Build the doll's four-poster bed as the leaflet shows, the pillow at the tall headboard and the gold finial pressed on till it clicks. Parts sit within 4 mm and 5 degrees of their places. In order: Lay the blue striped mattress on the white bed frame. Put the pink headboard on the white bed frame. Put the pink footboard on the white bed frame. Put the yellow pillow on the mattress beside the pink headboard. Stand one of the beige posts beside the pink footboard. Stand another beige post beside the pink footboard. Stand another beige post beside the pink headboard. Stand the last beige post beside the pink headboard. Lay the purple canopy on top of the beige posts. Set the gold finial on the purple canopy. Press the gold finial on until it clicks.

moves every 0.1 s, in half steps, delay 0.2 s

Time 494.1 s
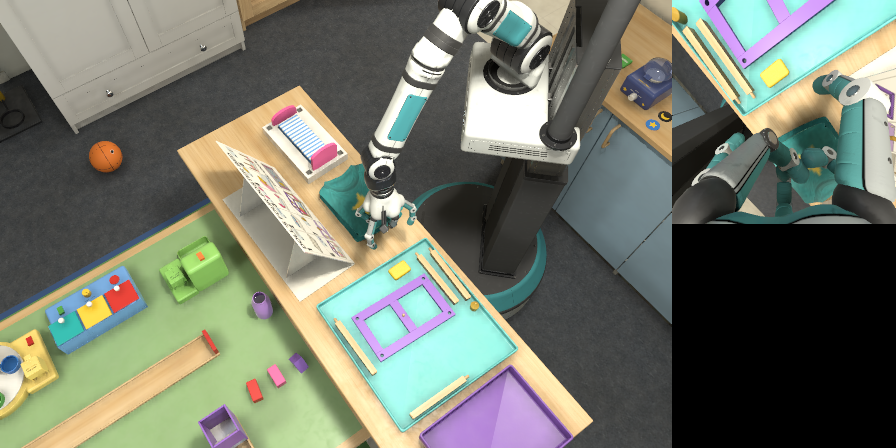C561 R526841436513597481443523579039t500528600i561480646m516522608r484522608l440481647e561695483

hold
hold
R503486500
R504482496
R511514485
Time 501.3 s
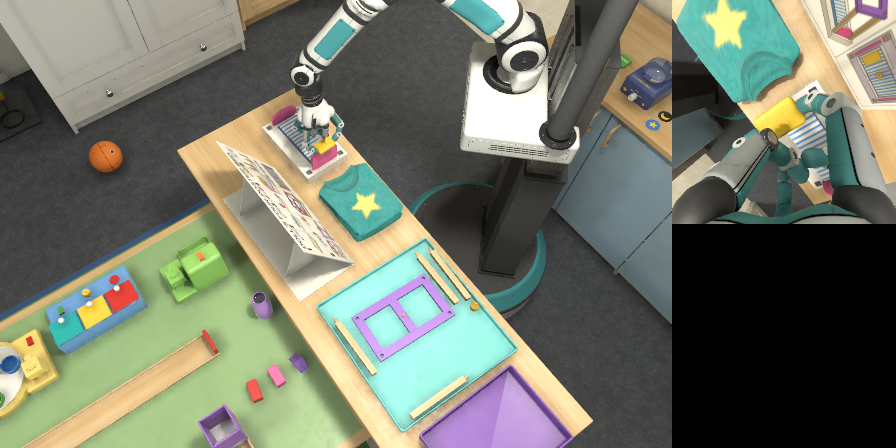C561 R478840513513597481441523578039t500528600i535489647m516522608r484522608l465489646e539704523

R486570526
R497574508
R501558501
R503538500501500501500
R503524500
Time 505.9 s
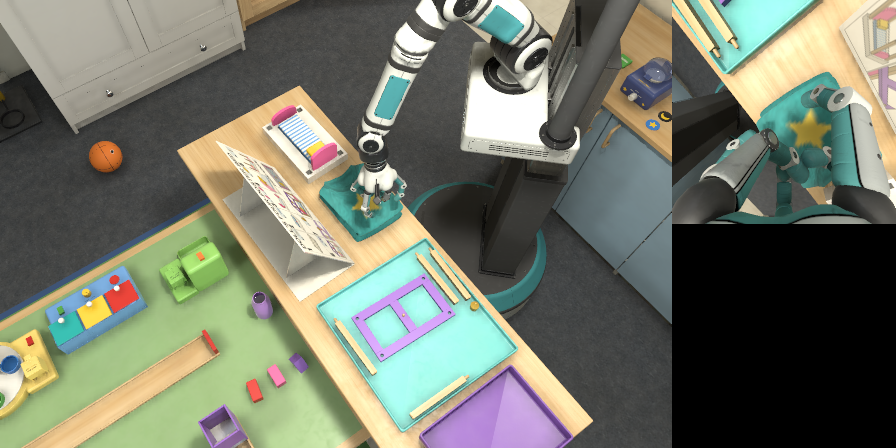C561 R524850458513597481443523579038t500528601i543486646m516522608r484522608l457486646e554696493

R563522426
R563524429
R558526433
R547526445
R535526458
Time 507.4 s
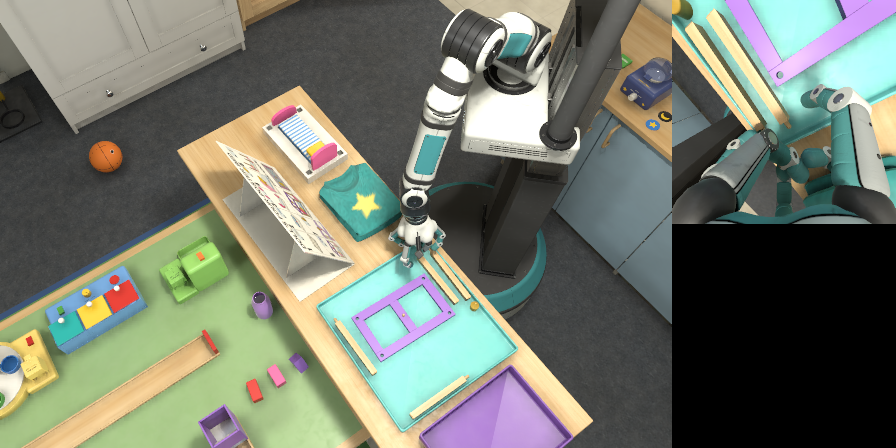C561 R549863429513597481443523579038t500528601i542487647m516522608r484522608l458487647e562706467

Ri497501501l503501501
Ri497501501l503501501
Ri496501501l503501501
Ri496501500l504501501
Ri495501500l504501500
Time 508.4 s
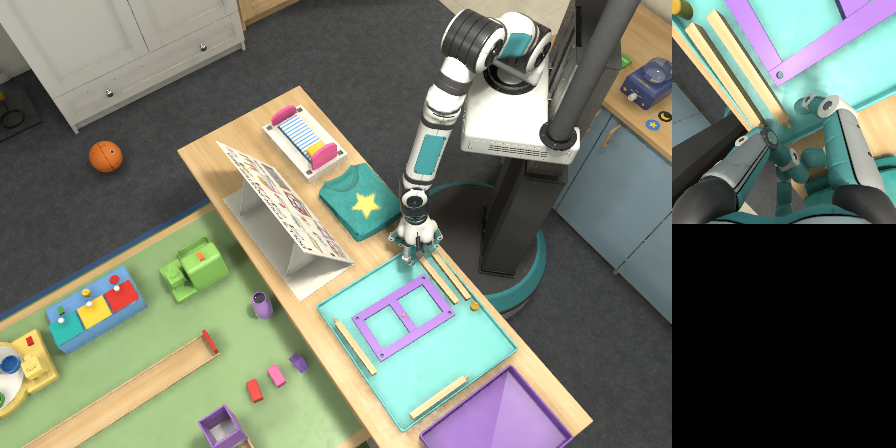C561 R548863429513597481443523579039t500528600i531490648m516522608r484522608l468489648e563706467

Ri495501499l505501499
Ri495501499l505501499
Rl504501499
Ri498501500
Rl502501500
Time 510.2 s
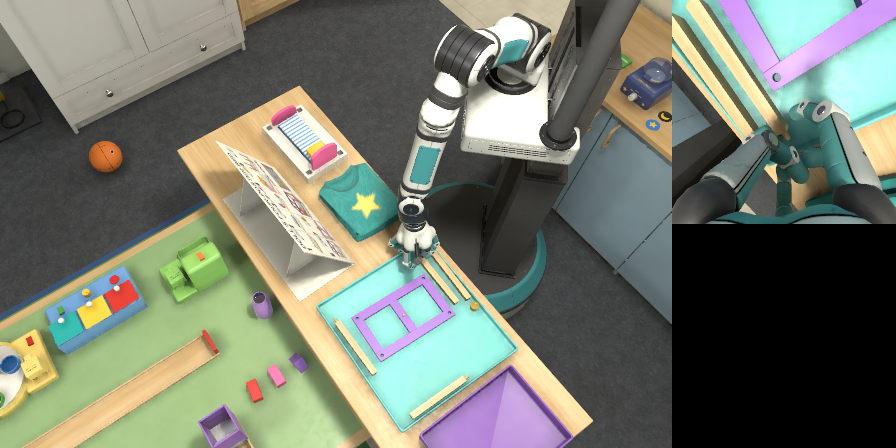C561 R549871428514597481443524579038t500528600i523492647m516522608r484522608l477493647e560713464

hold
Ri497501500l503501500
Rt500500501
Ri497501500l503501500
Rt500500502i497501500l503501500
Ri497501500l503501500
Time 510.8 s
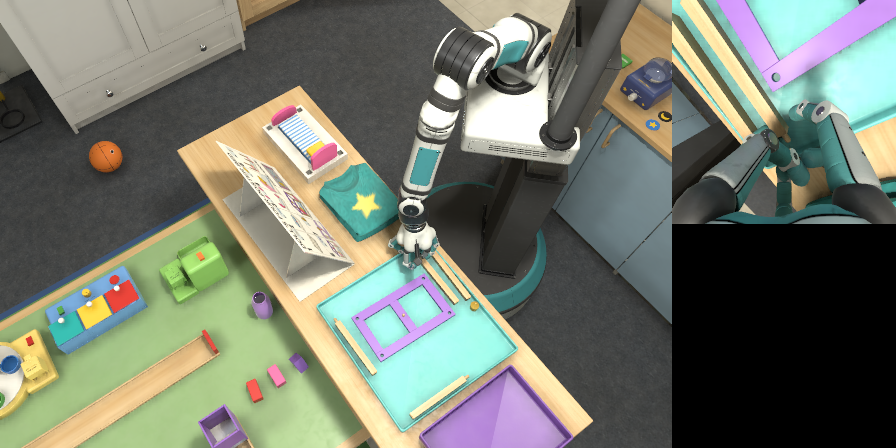C561 R549872428514597481443524579039t500528598i522493647m516522608r484522608l478493647e559714463

Ri497501500l503501500
Rt500500498i497501500l503501500
Rt500500498i497501500l503501500
Ri497501500l503501500
Ri497501500l503501500
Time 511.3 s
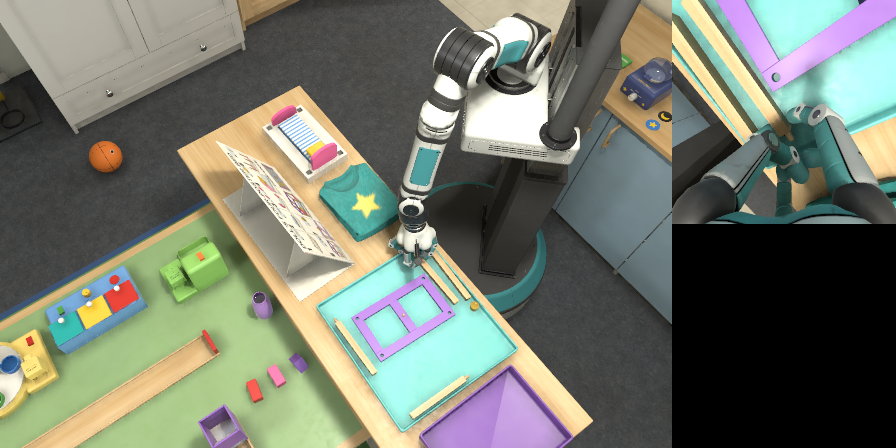C561 R549872428514597481443524579039t500528600i518494647m516522608r484522608l482494647e559714463

Ri497501500l503501500
Rt500500501i497501500l503501500
Ri497501500l503501500
Rt500500502i497501500l503501500
Ri496501499l504501499
Ri494502498l506501498
Rt500500498i492502496l508501496
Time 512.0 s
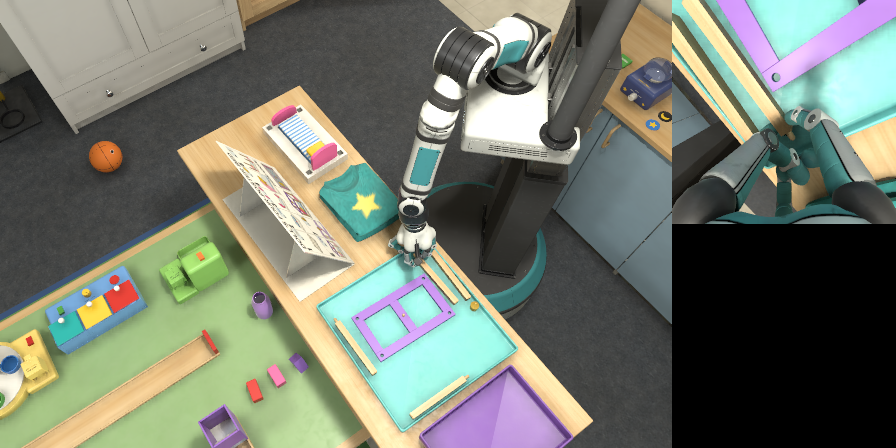C561 R549872428514597481443524579039t500528599i515495648m516522608r484522608l485495648e559714463

hold
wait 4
R503488500501500501500
R503476500503500503500
R504462496507500505500
R510452491510500505500
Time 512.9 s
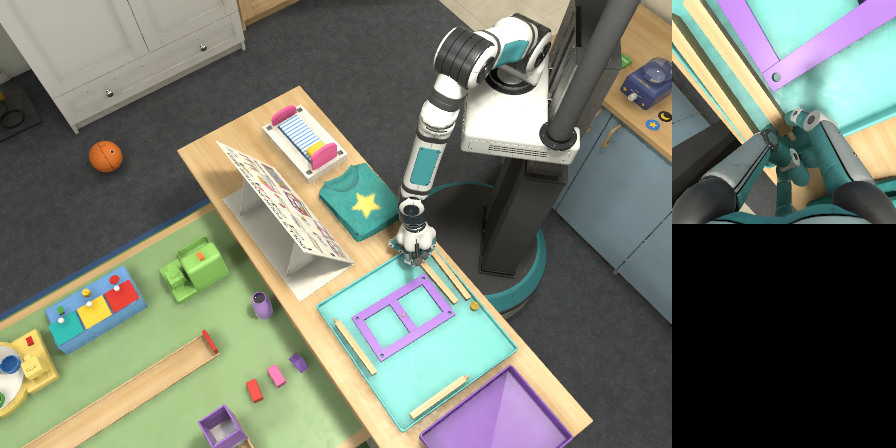C561 R549871428513597482443523579039t500528598i514496648m516522608r484522608l486496648e561712464

R515442484511500506500
R520434480514500509500
R523430472515500511500
R531428462516500510500
R536432453518502511500
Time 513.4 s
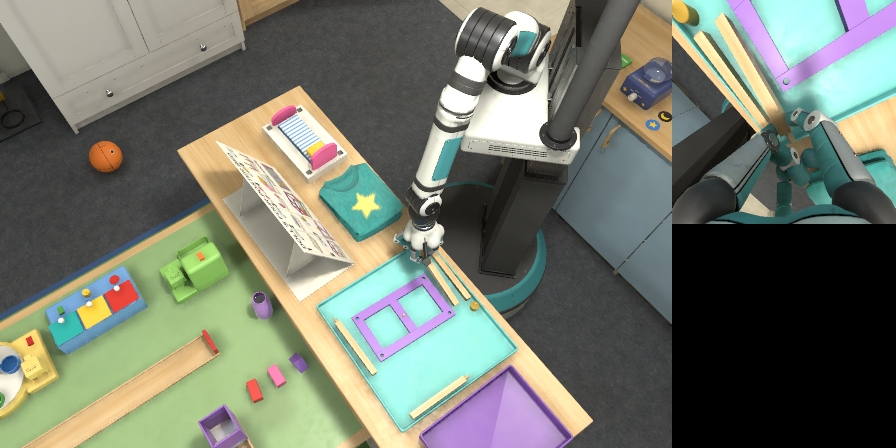C561 R552856424507599492442511581039t500528598i514497648m516522608r484522608l486496648e573700466

R540438446518502511500
R543448440518500511500
R548456436518500511500
R548468436516500510500
R545478439514500509500
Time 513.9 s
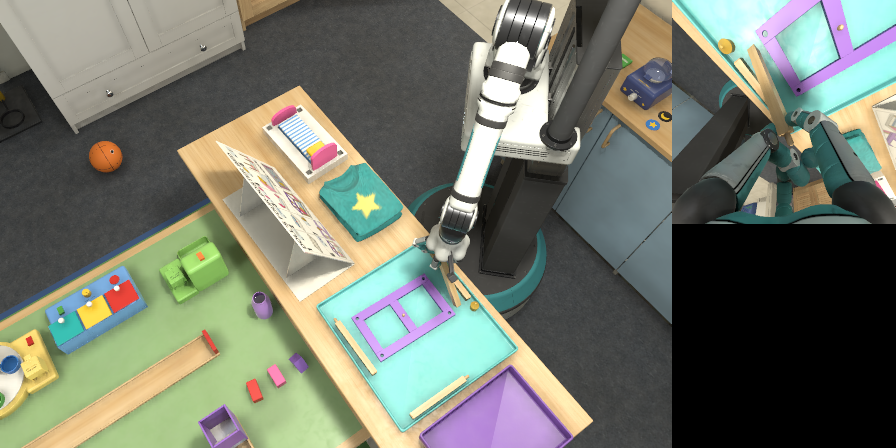C561 R561840411497600506442493581039t500528598i514497648m516522608r484522608l486496648e585696465

R539484450511500506500
R531484459508500506500
R517482477505500503500
R507482493
R501488501
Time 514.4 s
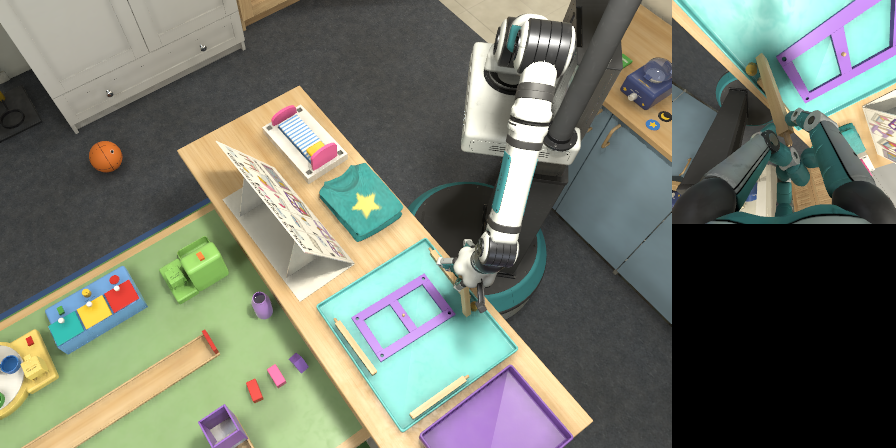C561 R572834396489598519443478579039t500528598i514497648m516522608r484522608l486496648e594702456

R500494503
R499496501
hold
hold
hold
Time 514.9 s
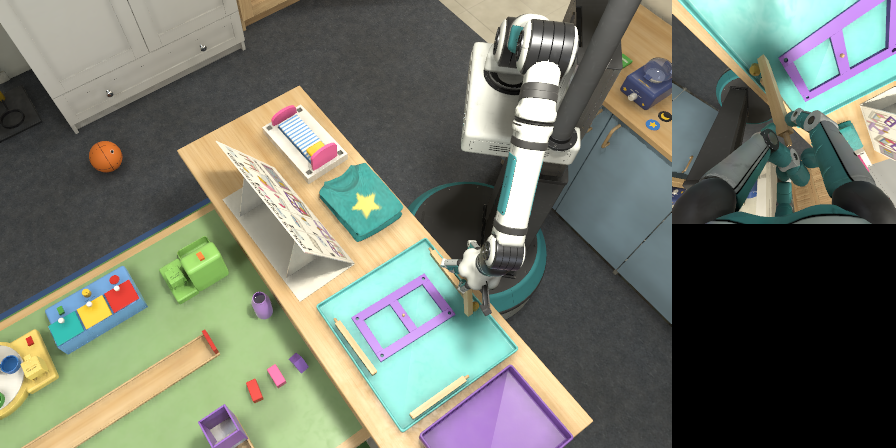C561 R573831395489597520443477579039t500528598i513497648m516522608r484522608l486496648e595701456

hold
hold
R498498504
hold
hold
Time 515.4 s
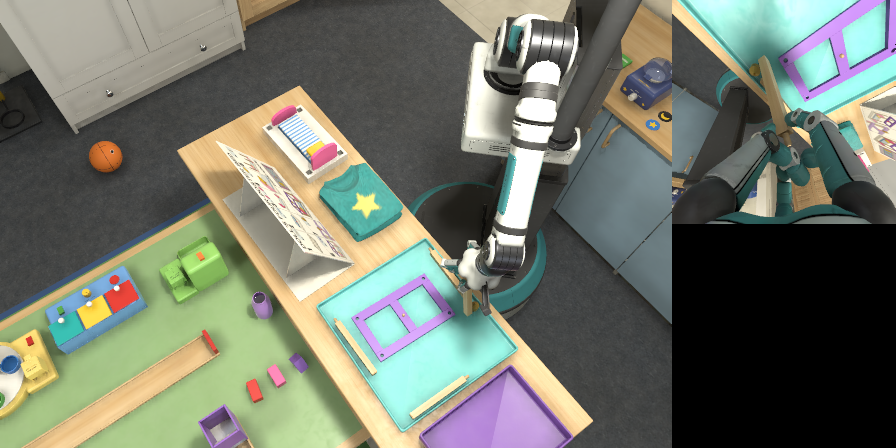C561 R573831395489597520443477579039t500528598i513497648m516522608r484522608l486496648e595701457

hold
R494490505499498501500
R485482510497494500500
R473478521496492498500
R463480530496490498500
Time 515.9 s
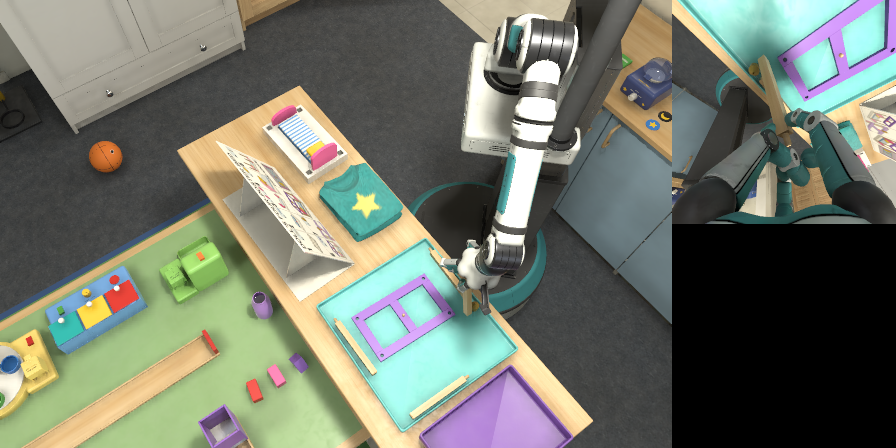C561 R573831395488597520443477579039t500528598i513497648m516522608r484522608l487496648e595700457

R452478537493488498500
R442476546493486498500
R431476555493482498500
R424476562492480499500
R419476566492480499500
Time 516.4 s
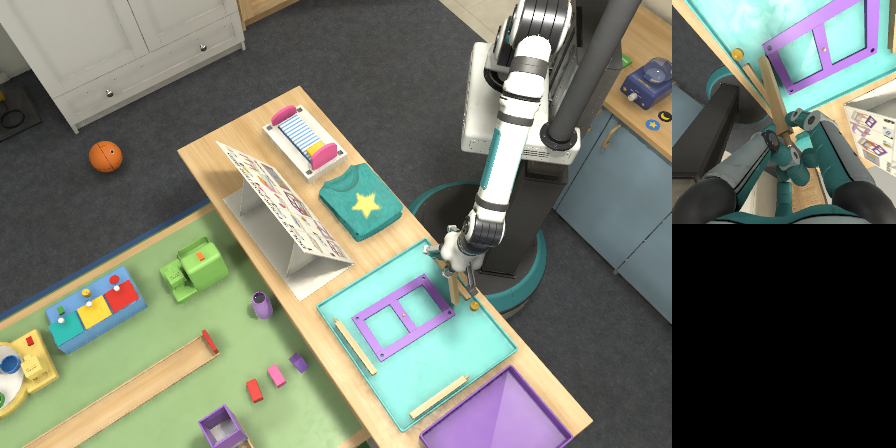C561 R561825403488598513434482573039t500528598i513497648m516522608r484522608l486496648e591693466

R421478567492480499500
R422480569493480501500
R423480570493478504500
R425480572493478504500
R426482573494480502500
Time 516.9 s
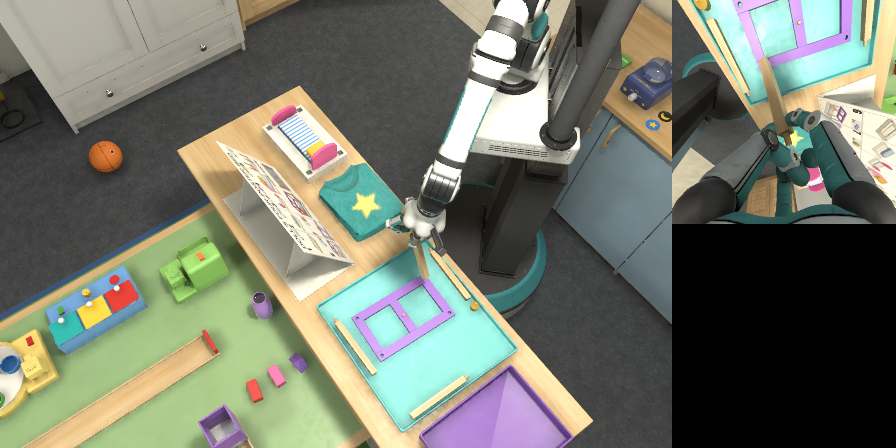C561 R539819420488599503421489560039t500528598i514497648m516522608r484522608l486496648e584685481

R426482573496478504500
R429484574494478505500
R430484575495478507500
R429484576495478507500
R429486576495478507500
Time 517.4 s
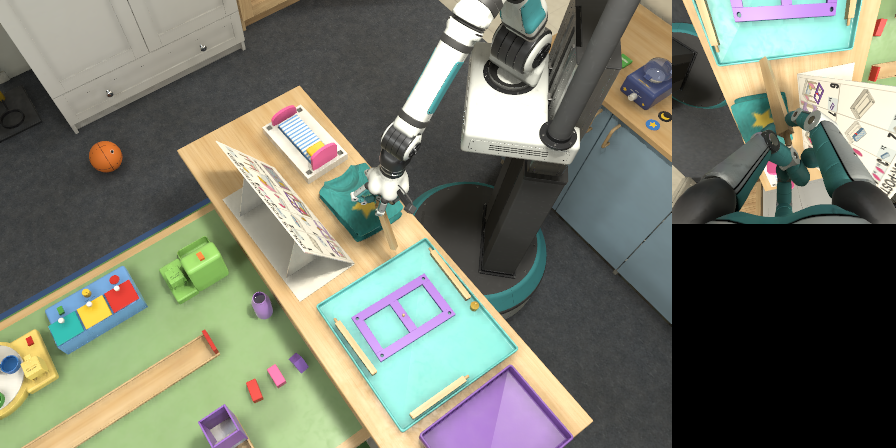C561 R518815440485599493410490543039t500528598i514497648m516522608r484522608l486496648e580681494

R430486578497476508500
R431486579498476510500
R433486581498476510500
R434488580499476508500
R435490581499478508500
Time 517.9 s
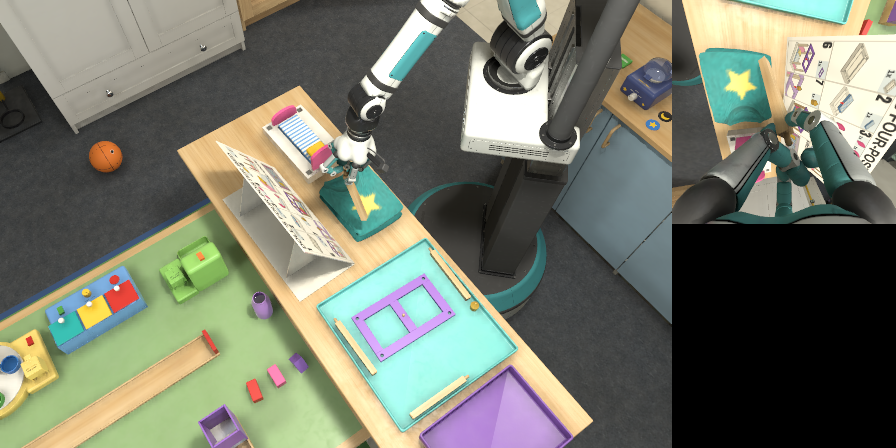C561 R498811461481597485404485523039t500528598i514497648m516522608r484522608l486496648e575680504

R435492581499478511500
R437492583501476513500
R438492584501476513500
R438492584501476513500
R439494586502476514500
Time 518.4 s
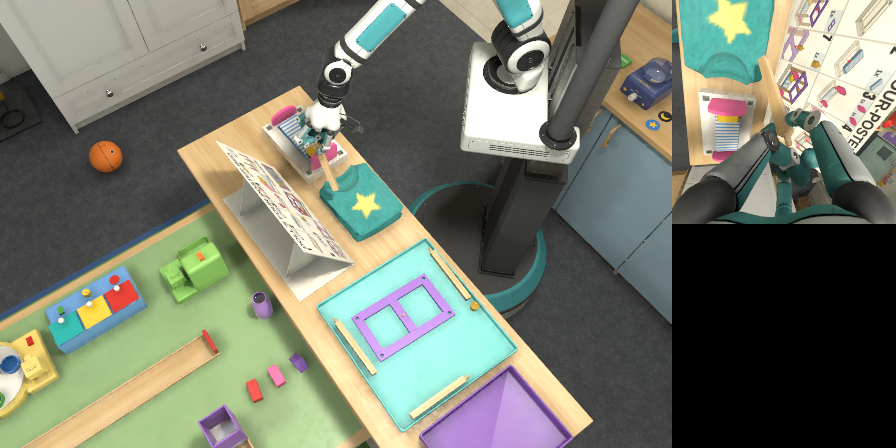C561 R478809483477595479403476501039t500528598i514497648m516522608r484522608l486496648e568682513

R442496586502476514500
R442498586502476514500
R444500587503476516500
R445504589505476517500
R445506589505476517500
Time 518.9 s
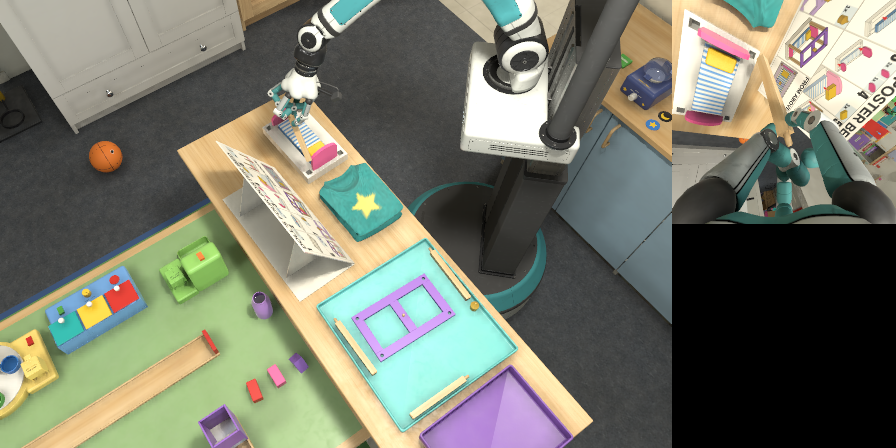C561 R459808508470591473410463477039t500528598i514497648m516522608r484522608l486496648e557688524

R448512589505476517500
R451518586506478519500
R455524582507480517500
R461530574508482515500
R471538558506484513500
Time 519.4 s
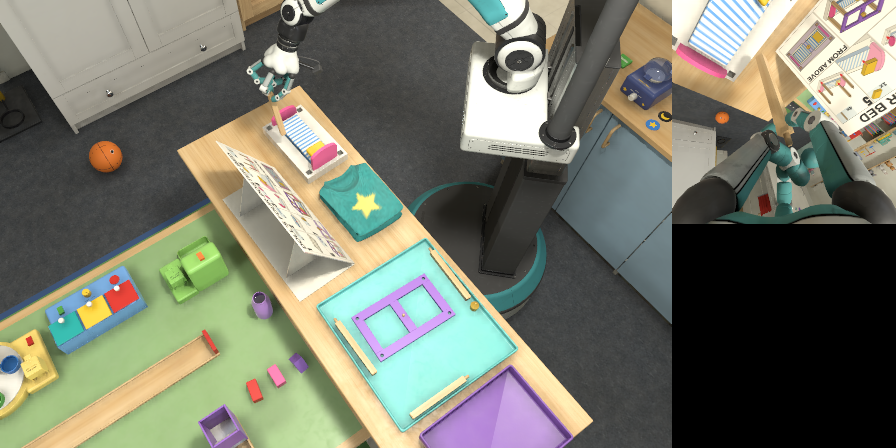C561 R443812532462587469424452456039t500528598i514497648m516522608r484522608l486496648e547698535

R479542543505488512500
R490540528
R498534513501498504500
R501522504
R501512501
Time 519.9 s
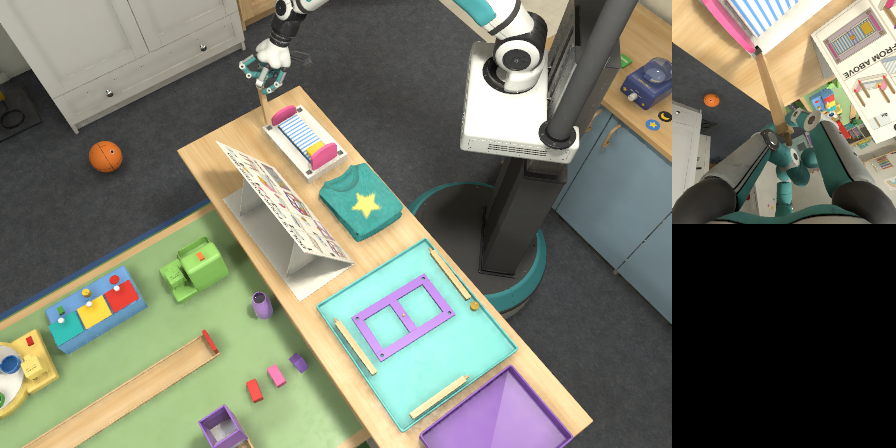C561 R437822544458585468434448446039t500528598i514497648m516522608r484522608l486496648e541706541

R501506501
hold
hold
hold
hold
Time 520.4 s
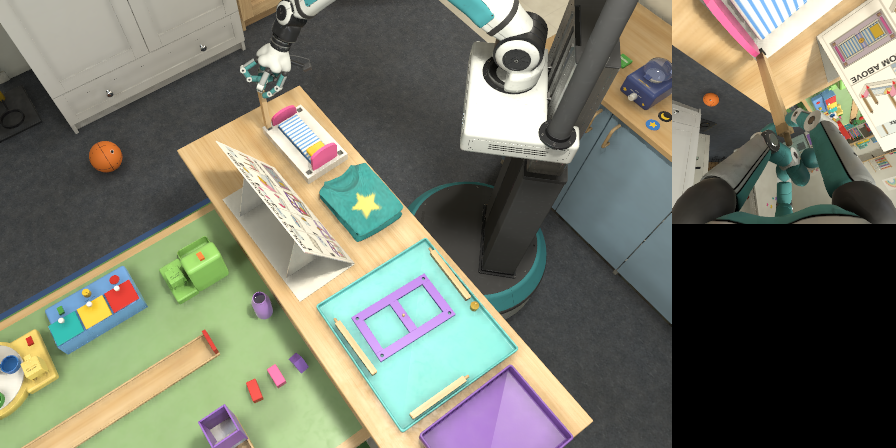C561 R436826545457585468435447445039t500528598i514497648m516522608r484522608l486496648e539708542

hold
R504498499
hold
R506496500
hold
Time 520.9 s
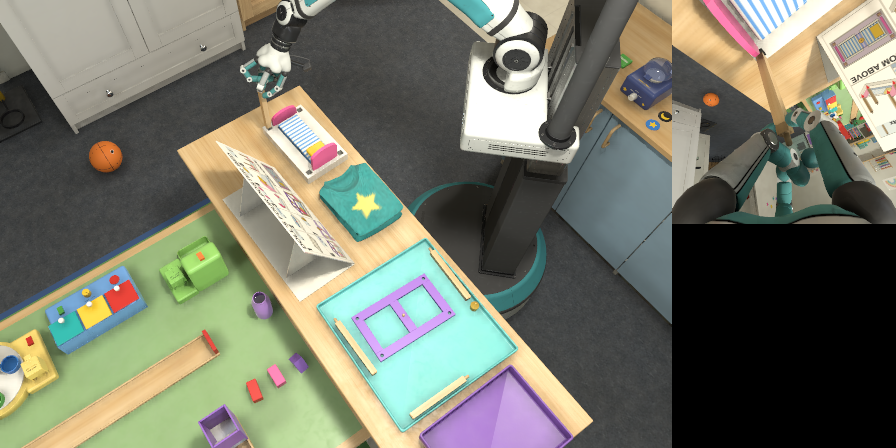C561 R436826545457585469435447445039t500528598i514497648m516522608r484522608l486496648e539708542

hold
R501498501
R501500501
R501502501
R504502502
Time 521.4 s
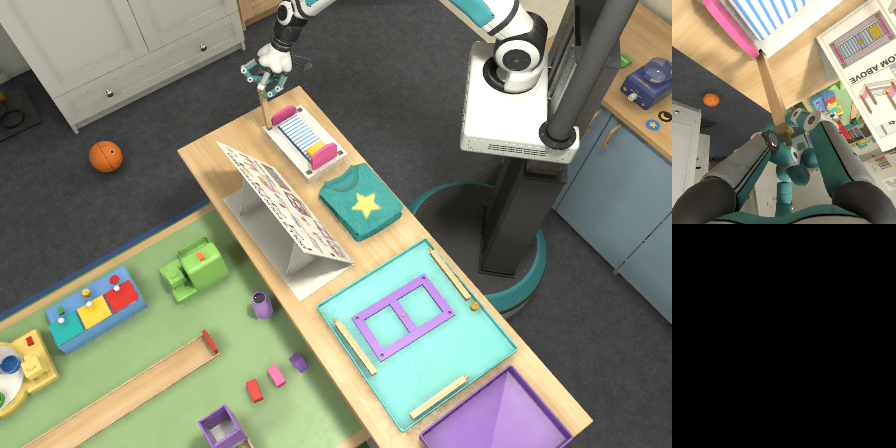C561 R437826545457585469435447445039t500528598i514497648m516522608r484522608l486496648e539708542

R504502502
R504506502
R501508501
R501510501
R503508500
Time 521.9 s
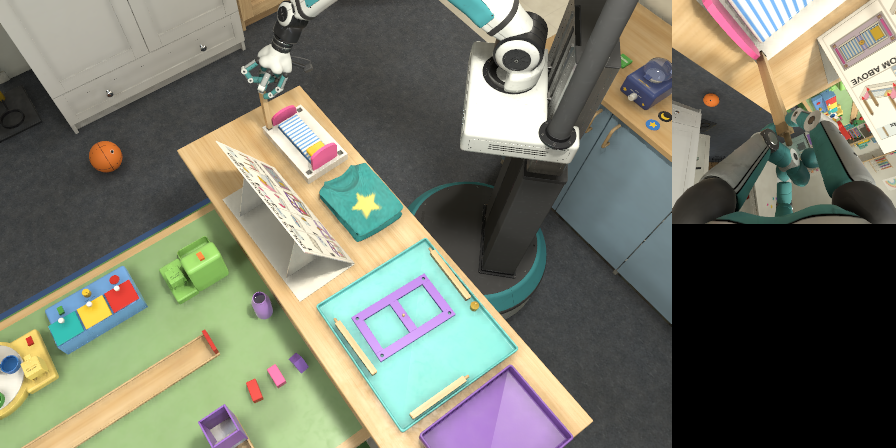C561 R437827545457585469435447445039t500528598i514497648m516522608r484522608l486496648e539709542

R503508500
R503508500
R503510500
R503510500
R503508500503500500500
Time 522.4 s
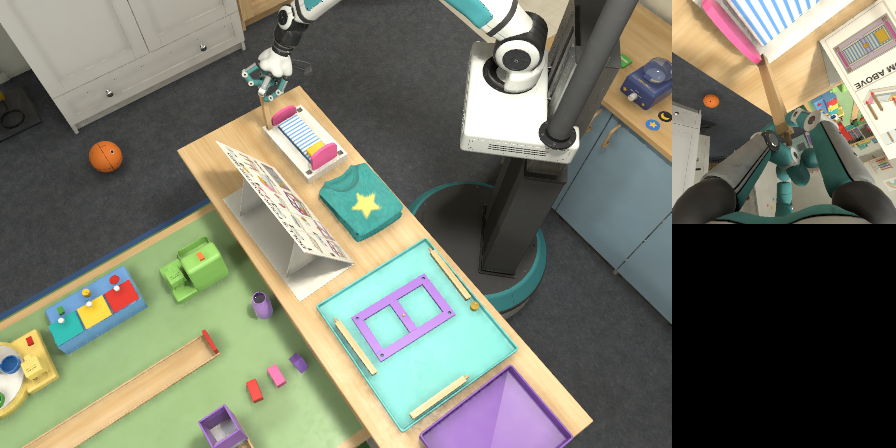C561 R437830545457585469435447445039t500528598i514497648m516522608r484522608l486496648e538710542

R503508500
R501508499
hold
hold
Rt500500502i502499500l499500500
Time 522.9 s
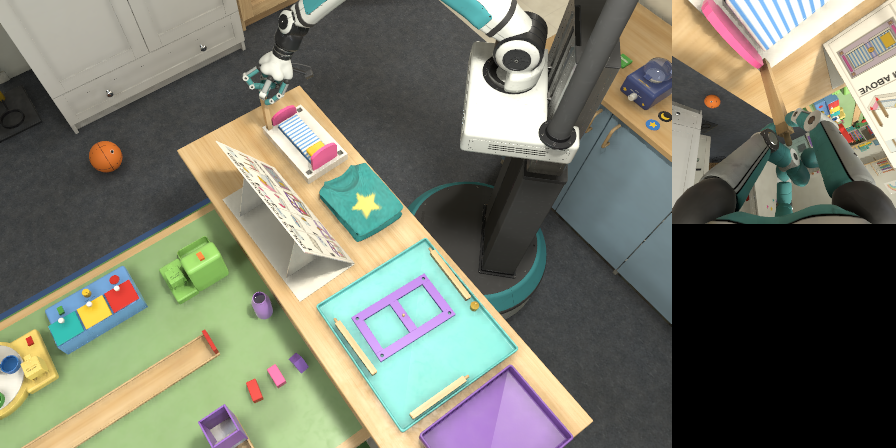C561 R437834545458585470435448445039t500528598i514497648m516522608r484522608l486496648e537712542

Rt500500499i503499500l497499500
Ri503499500l497499500
Ri503499500l497498500
Ri503499500l497499500
Rt500500501i503498500l497499500
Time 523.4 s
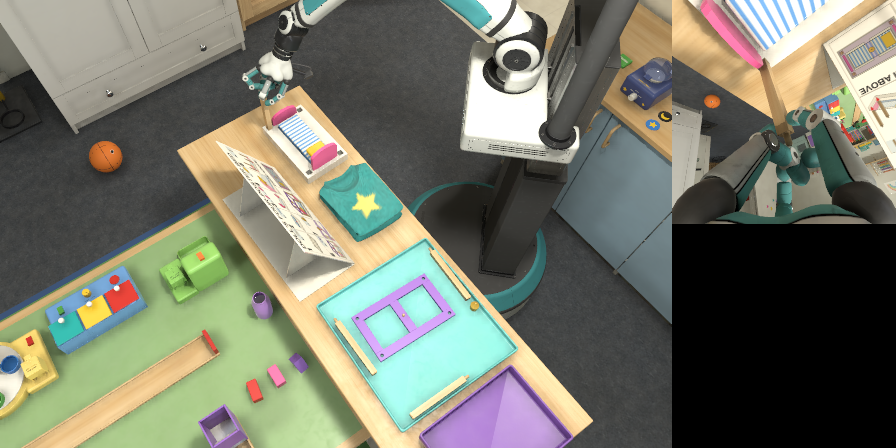C561 R437834545457585470435448445039t500528598i516497648m516522608r484522608l484495648e537712542

Ri503498500l497499500
Rt500500502i503497500l497499500
Rt500500502i503498500l497499500
Ri503498500l497499500
Ri503499500l497499500
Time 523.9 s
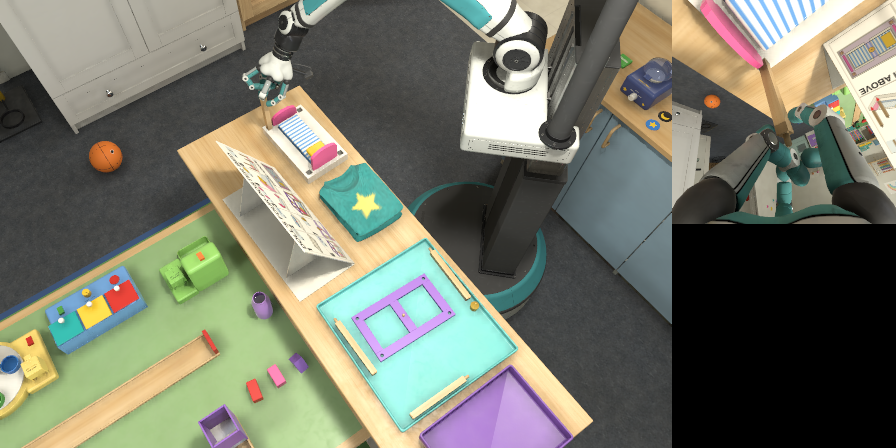C561 R437834545457585470435448445039t500528599i520494648m516522608r484522608l480494648e537712542

Rt500500498
Ri501499499l499499499
R504496502i500500499
R508478503500498500500
R514458504501496501500
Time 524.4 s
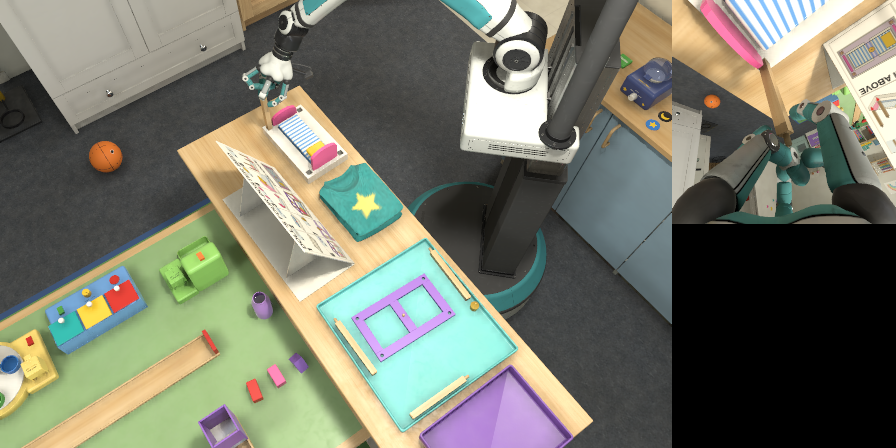C561 R437834545457585470435448445039t500528598i523493647m516522608r484522608l477493647e537712542

R526442496507490502500t500500501
R536434484513484502500t500500502
R548440463515478502500
R554454447518472503500
R556468437521470503500
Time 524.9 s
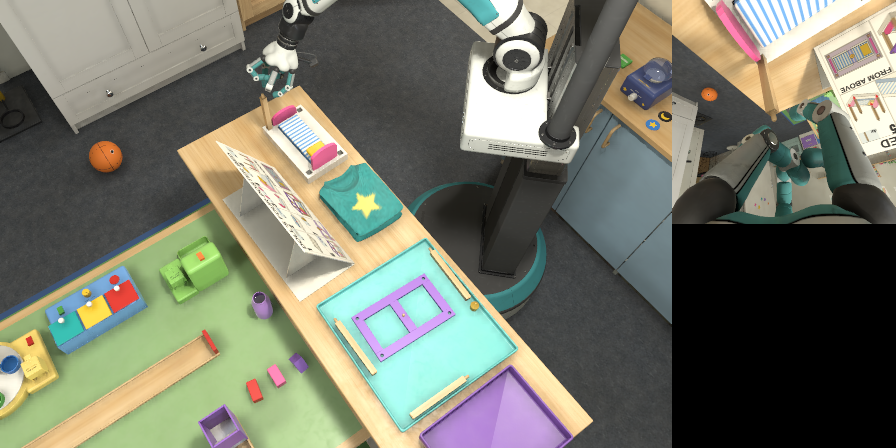C561 R443820543459586471442451436039t500528599i523493647m516522608r484522608l477492647e543702540

R557480431520470501500t500500499
R557488428518470503500t500500498
R558492427518468503500
R559496424518468503500
R557500423517468501500
